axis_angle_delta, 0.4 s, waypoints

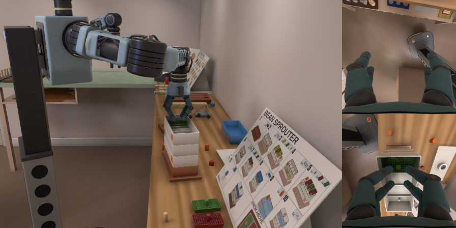R 376 -289 189, 0 0 -100, 95 -33 0, 22, tips 19 -19 131, 19 19 131, -19 18 131, -19 -18 131. L 343 309 302, 0 0 -100, -34 -94 0, 112, tips 19 66 131, 19 -66 131, -19 -66 131, -19 66 131. Base. Camera -144 -1157 543, 46 82 -32, 87 -49 1

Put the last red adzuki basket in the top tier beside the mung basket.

right position: -2.0 -5.9 4.6; rotation: 0.00 0.11 -0.99 0.9; gripper: 2.2; thumb: 0.0 0.0 0.0; index: 0.0 0.0 0.0; middle: 0.0 0.0 0.0; ring: 0.0 -0.1 0.0
left position: 0.0 0.0 0.0; rotation: -0.59 0.81 0.03 0.1; index: 0.0 0.0 0.0; middle: 0.0 0.0 0.0
base: 0.0 0.0 0.0
